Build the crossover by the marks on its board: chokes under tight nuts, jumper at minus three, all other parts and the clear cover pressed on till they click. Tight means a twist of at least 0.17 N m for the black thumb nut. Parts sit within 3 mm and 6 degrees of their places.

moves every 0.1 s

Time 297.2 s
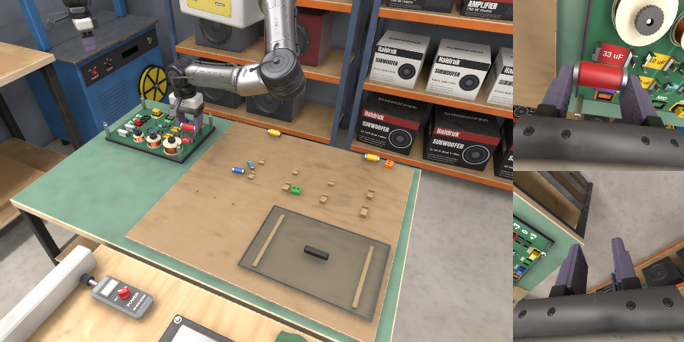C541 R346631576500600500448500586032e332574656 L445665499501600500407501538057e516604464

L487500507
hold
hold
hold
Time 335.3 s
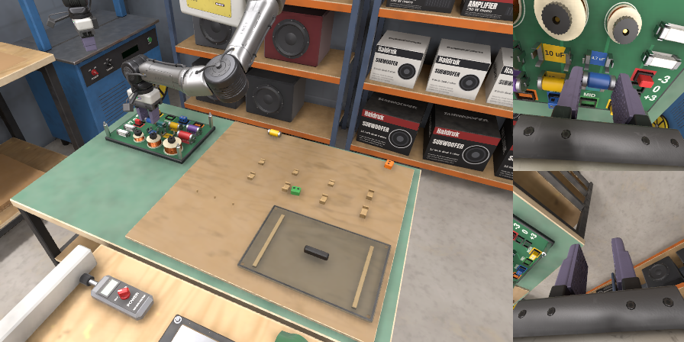C541 R346631576500600500448500586032e332574656 L408668512500600500409500542037e480611474

L501505499504500508500
L502510499504500508500
L501512500503500506500
L499511500501500504500
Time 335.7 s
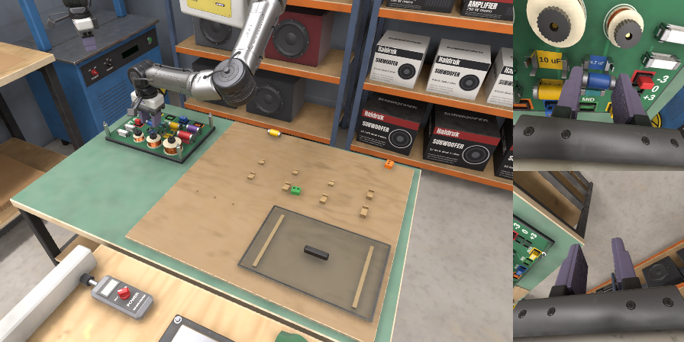C541 R346631576500600500448500586032e332574656 L409671511491599505410490542037e486614474

L499509501
L499507500
L500505500
hold
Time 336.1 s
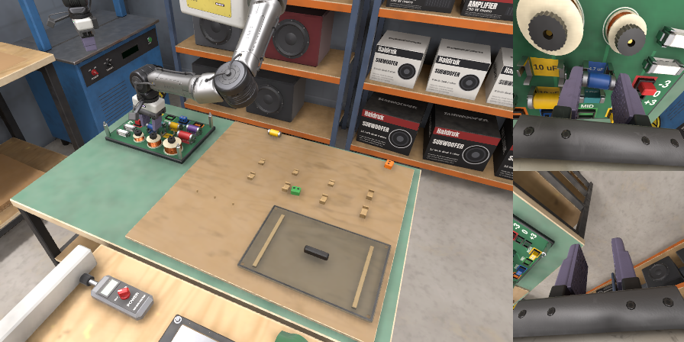C541 R346631576500600500448500586032e332574656 L409674512489599505410488542037e487616474

L501502500500500499500
L501502500498500494500
L499502500495500489500
L499502500495500491500
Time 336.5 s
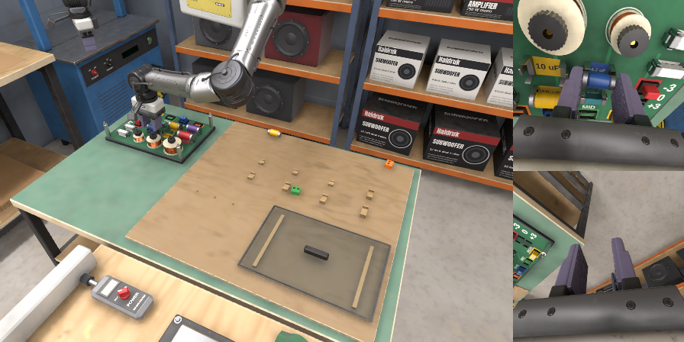C541 R346631576500600500448500586032e332574656 L409675512497600502409497542037e483616475

L499502500
hold
hold
hold
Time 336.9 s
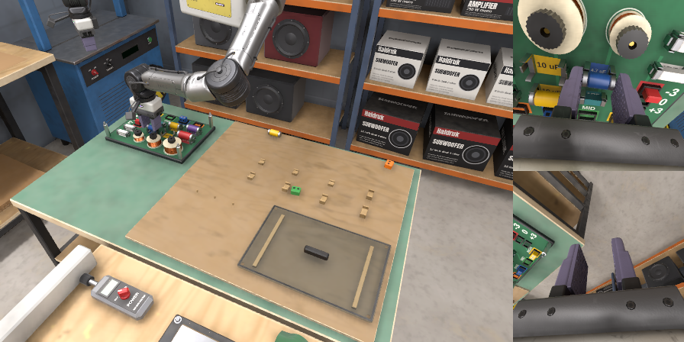C541 R346631576500600500448500586032e332574656 L409675512500600500409500542037e481615476

L500505500
L500508500
L500511500e499502502
L500512499500500500500
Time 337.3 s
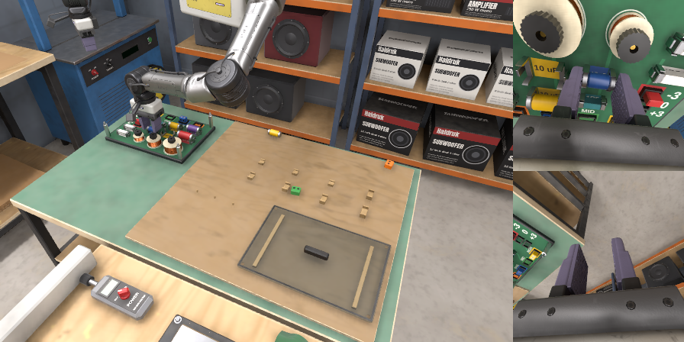C541 R346631576500600500448500586032e332574656 L408677512500600500409500542037e481616477

hold
hold
L501506499
L500503499
L500501499
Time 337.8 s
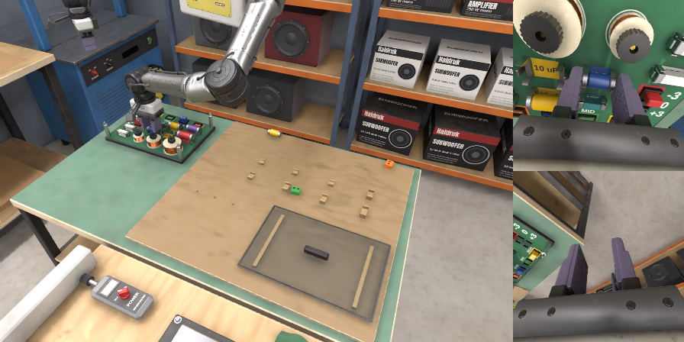C541 R346632576500600500448500586032e332574656 L408677512500600500409500542037e481616476

L500499499
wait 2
L500501499
L500502499
L500501499
L500500499500500500510
L500500499500500500507
hold
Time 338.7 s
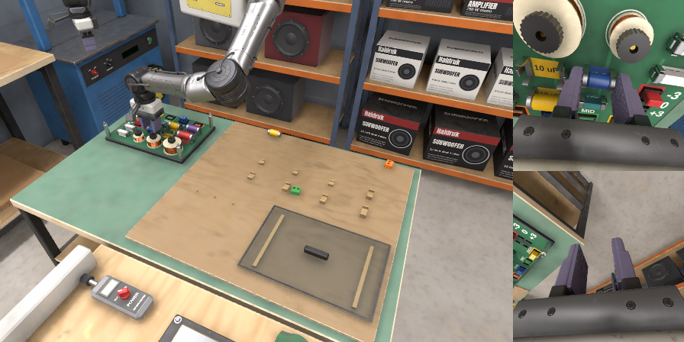C541 R346631576500600500448500586032e332574656 L408677512500600500409500542037e481616476

hold
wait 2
L500500501
hold
hold
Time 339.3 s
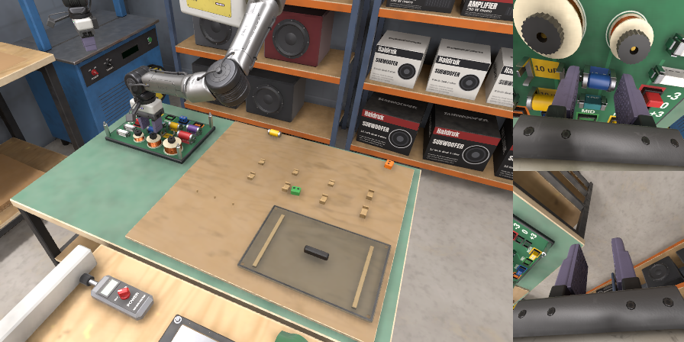C541 R346631576500600500448500586032e332574656 L408677512500600500409500542044e481616476

L500490500
L503480499500501500494
L514475491500504500500
L529477481500508500500e528481479
